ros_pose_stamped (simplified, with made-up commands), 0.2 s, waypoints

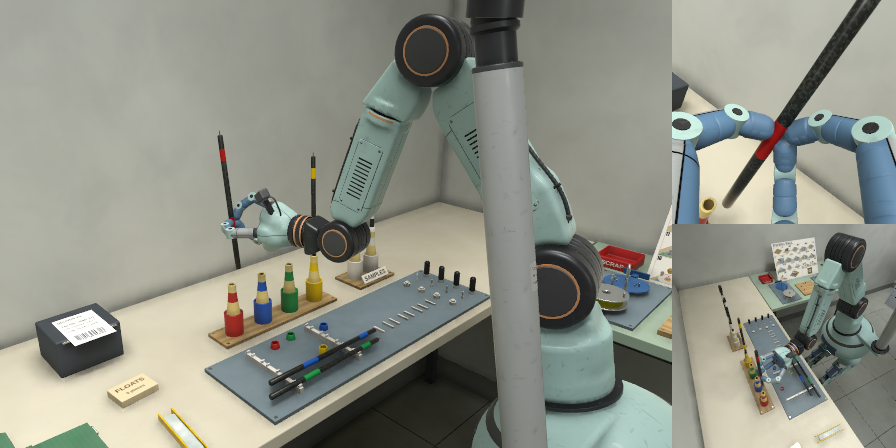R 544 164 244, 96 28 -4, 28 -96 5, 7, tips 0 -17 133, 7 5 133, -7 5 133. Base. Camera -342 762 603, 67 -67 -33, -71 -71 1
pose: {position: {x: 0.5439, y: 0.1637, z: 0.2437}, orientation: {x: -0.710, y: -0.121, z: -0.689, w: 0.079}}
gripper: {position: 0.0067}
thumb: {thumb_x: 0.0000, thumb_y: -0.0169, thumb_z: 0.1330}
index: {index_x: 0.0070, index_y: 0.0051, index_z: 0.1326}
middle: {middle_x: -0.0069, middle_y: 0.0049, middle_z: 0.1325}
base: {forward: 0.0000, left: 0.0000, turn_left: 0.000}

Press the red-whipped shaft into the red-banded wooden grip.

pose: {position: {x: 0.5455, y: 0.1707, z: 0.2365}, orientation: {x: -0.700, y: -0.105, z: -0.699, w: 0.102}}
gripper: {position: 0.0000}
thumb: {thumb_x: 0.0000, thumb_y: -0.0128, thumb_z: 0.1309}
index: {index_x: 0.0040, index_y: 0.0021, index_z: 0.1300}
middle: {middle_x: -0.0028, middle_y: 0.0016, middle_z: 0.1293}
base: {forward: -0.0002, left: -0.0001, turn_left: 0.000}
